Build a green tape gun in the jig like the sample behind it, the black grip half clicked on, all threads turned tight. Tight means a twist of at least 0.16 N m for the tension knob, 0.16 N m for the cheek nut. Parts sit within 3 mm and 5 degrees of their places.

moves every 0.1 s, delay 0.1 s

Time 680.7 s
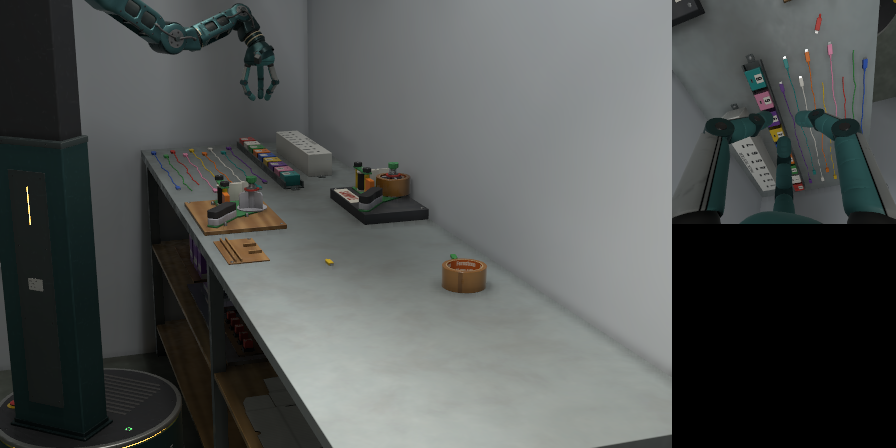C516 R436616999500600500410500544031t500476652i521512652m479512653e373570969

R499500500 B488499564
B487499570
R499499501 B487499575
R499499500 B487499576
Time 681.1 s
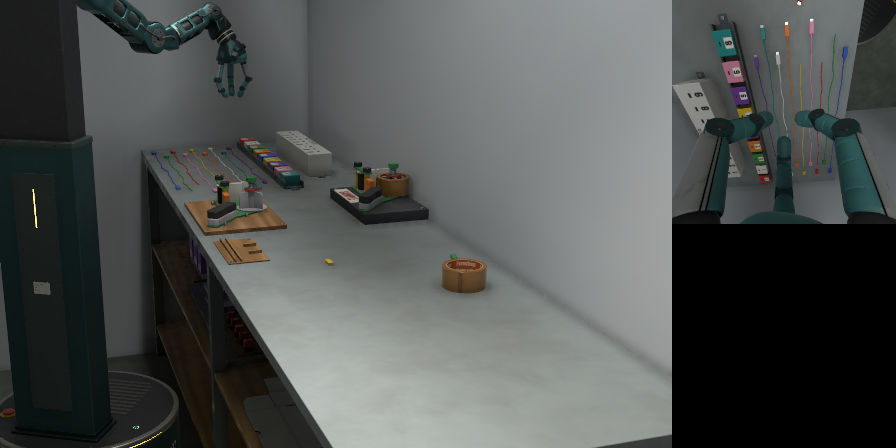C516 R411616999500600500403500525031t500476652i521512652m479512653e357570974

B487499579
B487499579
B487499576
B488499572
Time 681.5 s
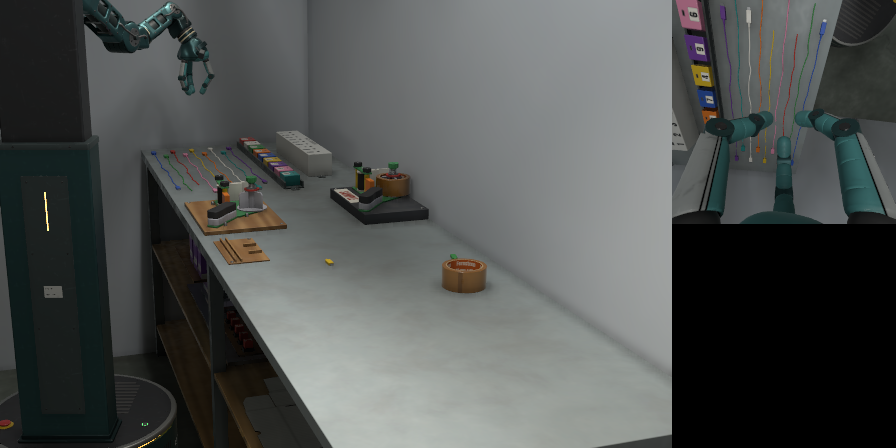C516 R378616999500600500400500503031t500476652i521512652m479512653e337570974

B489499565
B491499558
B492499549
R502501500 B494499539
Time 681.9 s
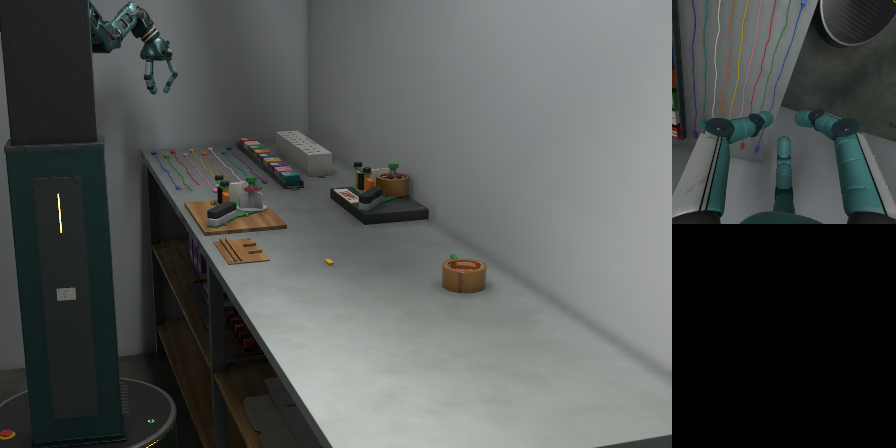C516 R351616999500600500401500484031t500476652i521512652m479512653e323570972

B496499528
B498499517
R502500501
hold
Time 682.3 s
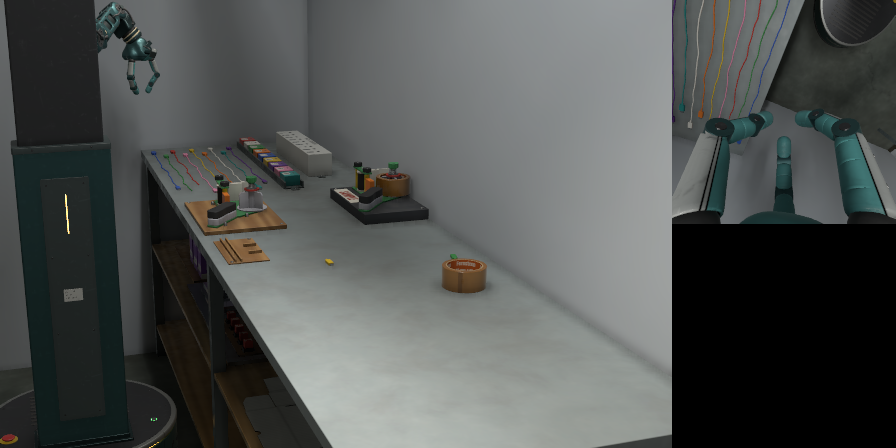C516 R342616999500600500403500478031t500476652i521512652m479512653e319570970

hold
R499500500
hold
hold
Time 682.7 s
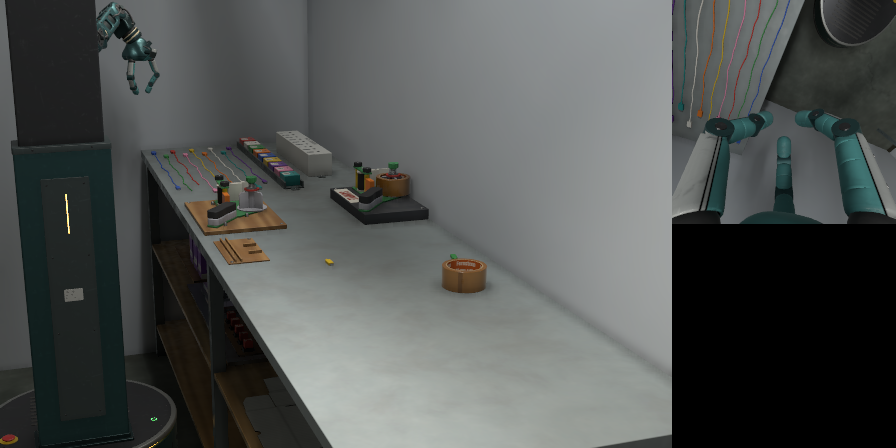C516 R342616999500600500403500478031t500476652i521512652m479512653e319570970

hold
hold
hold
B499500500
B494500500
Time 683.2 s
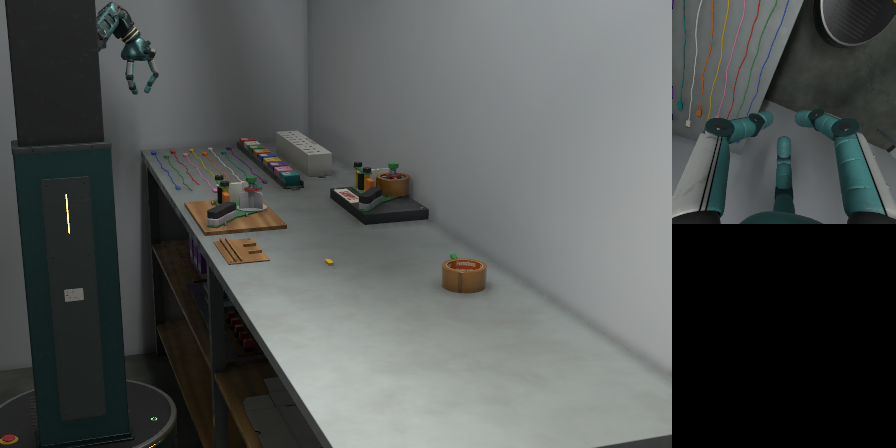C516 R341616999500600500403500477031t500476652i521512652m479512653e319570970

B487500500
B479500497
B472500494
B465501492
